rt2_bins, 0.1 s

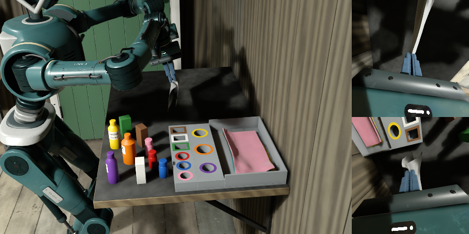R 469 -51 1016, 25 1 -97, -97 -3 -25, 2. L 467 141 1018, 25 0 -97, -97 -4 -25, 2. Base. Camera 448 -1352 1608, 2 87 -50, 100 -4 -3

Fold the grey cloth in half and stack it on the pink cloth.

0 141 124 129 128 122 130 255 140 124 129 128 122 129 255 128 128 128
